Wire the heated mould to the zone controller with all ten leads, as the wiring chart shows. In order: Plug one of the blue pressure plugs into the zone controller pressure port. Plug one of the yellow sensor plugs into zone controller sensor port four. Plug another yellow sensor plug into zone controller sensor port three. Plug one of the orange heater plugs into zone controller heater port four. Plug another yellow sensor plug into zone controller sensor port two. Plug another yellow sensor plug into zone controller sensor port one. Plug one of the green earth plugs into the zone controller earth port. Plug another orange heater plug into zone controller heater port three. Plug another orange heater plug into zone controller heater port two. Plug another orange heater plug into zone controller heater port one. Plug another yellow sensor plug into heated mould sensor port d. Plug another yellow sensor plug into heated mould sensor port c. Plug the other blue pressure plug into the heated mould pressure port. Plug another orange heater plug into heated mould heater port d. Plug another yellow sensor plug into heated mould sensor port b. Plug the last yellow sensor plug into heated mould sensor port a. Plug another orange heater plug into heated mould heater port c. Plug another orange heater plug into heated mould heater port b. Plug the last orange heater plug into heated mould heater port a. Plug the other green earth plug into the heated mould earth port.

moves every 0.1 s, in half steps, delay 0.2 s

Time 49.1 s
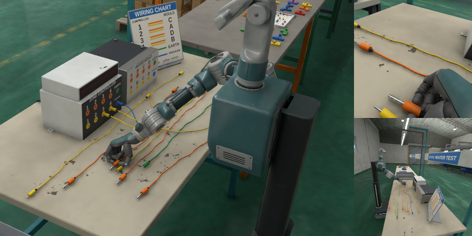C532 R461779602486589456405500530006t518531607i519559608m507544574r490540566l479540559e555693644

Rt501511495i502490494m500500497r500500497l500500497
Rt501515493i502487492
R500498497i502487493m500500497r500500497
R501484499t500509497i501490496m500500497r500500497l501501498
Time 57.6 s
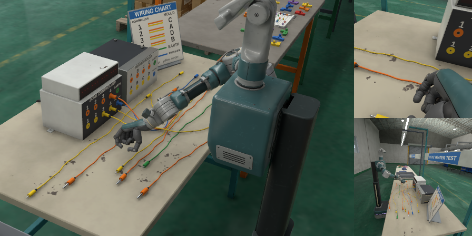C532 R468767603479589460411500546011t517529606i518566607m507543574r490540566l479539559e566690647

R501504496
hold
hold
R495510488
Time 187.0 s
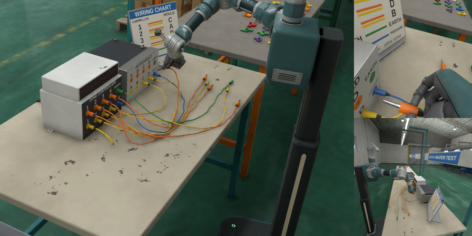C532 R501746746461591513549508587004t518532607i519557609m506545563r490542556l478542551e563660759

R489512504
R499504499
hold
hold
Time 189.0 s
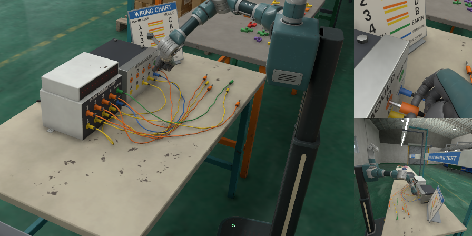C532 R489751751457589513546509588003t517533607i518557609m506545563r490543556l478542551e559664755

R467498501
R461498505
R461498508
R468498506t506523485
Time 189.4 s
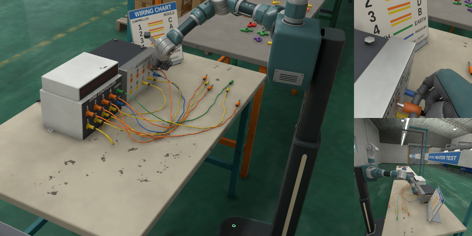C532 R486751752457589514546509588002t514535606i518559609m506545563r490543556l478542551e557666753

R482498500
R492500503
R499500504
R499500504
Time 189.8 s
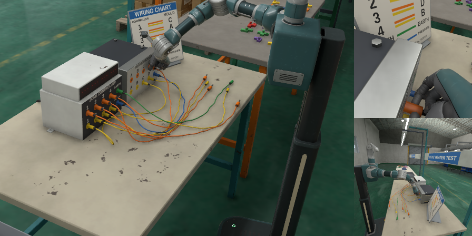C532 R484751753457589513546509588002t514535605i518559609m506545563r490543556l478542551e556666753

R497500503
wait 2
R500500500t503512494i503485492
R504500498t500501500i500499500
R507500498t500499500i500501500
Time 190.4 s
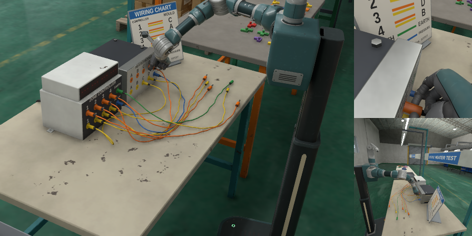C532 R484751753456589513546509588002t515535606i518559609m506545563r490543556l478542551e557665754

R507498498t500499500i500502500
R512486495t500498499i500502499
R527470494501504499500t499497500
R563460489501520499500t500493501i499506499m500499504r500499502l500498502
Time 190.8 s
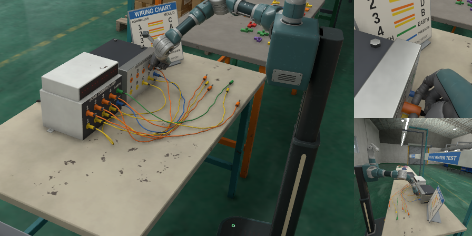C532 R485751753456589513546509588005t515533606i518561610m506545563r490543556l478542551e558664755

R600466484501538499500t501495500i499505499m500498507r500498506l500499502
R620486486503550497500t502498500m500498507r500499505l501498506e525492523
R625506488504554496500t502501500i500500499m500499507r500499503l500500504
R625514488504556496500i500499500m500500505r500500502l500499502
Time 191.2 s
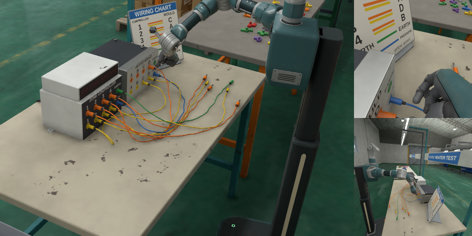C532 R501744751461589522562508578013t515527606i517566608m506544568r490541560l478541553e564661760

R627516490501556496500r500500502l500500502
R628516491501556496500t501500500r500500502
R628518491504556496500r500500502e541520529
R626522491504556496500r500500502l500500501e541518526
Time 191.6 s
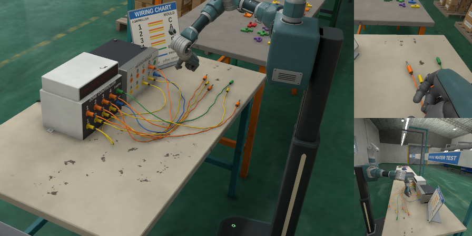C532 R528747750475590536588505548011t517528606i517566608m506543574r490541563l478540557e571665765

R624528490502556494500
R620540491501556496500r500499501
R614548495501556496500r500499501l501499501
R595558501501548496500
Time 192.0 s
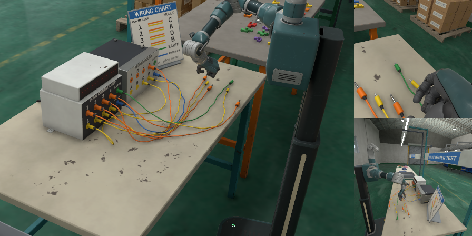C532 R555753749494589544600502509011t517528606i517566608m506543574r490541565l478540559e581670771

R570562509500538497500
R540552512501522499500
R518534510
R504516504
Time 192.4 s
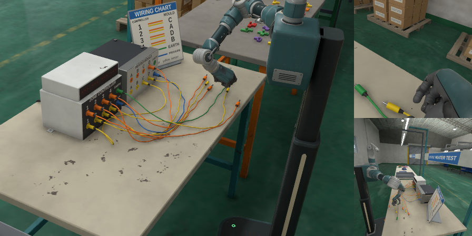C532 R574766751511589544597500476011t517528606i517566608m506543574r490540566l479539559e589676774

hold
R501498499
hold
R503500500
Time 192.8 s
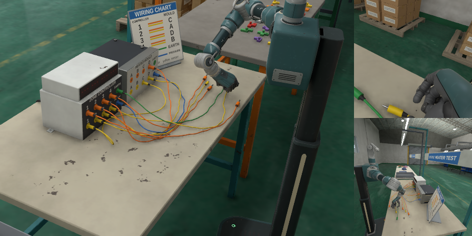C532 R575769752511589545597500476011t517528606i517566608m506543574r490540566l479539559e589677774

R509510508
R517520517497502500500
R520530523
R518532522e521518503
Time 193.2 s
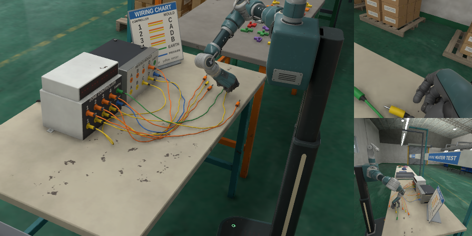C532 R576771754511589544597500475011t517528606i517566608m506543574r490540566l479539559e591677775

R511528515
R506520505
R500512500
R501502499
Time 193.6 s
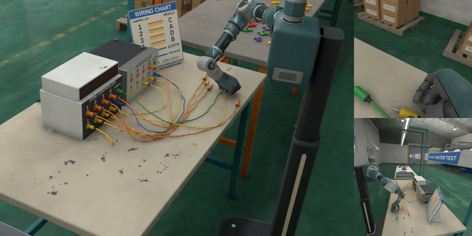C532 R579778758512589543597500475011t517528606i517566608m506543574r490540566l479539559e593680775

hold
hold
Rt500503500i500497500
R501500499t500505500i501495500
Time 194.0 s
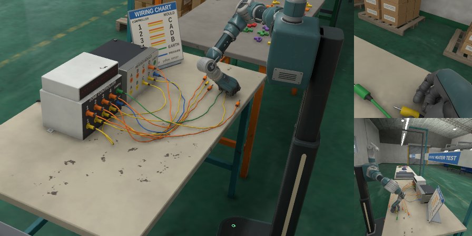C532 R579778758511589543597500475011t517528606i517566608m506543574r490540566l479539559e593681775

Ri501495500
R501502499i501495500
R501502499t500502500i500495500
Ri500495500
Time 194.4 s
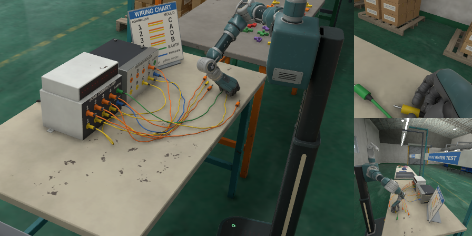C532 R579778758512589543597500475004t518533606i518560608m506543574r490540566l479539559e593681775

hold
R501496499t500504498i501494497m500500499r500500499l500500499
R500482497t501511494i502489493m500500497r500500497l500500498
R493462493500498500500t502515491i503485490l501500497
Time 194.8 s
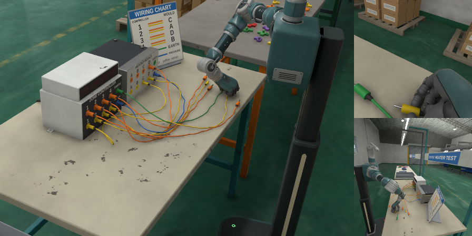C532 R579778758511589543597500475002t517533607i518557609m506543573r490540566l479539559e593681775

R468438485500480500500m500500497r500500497
R438426474500460500500t501513493i503486492m500500497r500500497l501501497
R408442462500450497500t500511494i502488493m500500497r500500497
R392466455500446497500t500513493i502486491m500500497r500500497l500500498
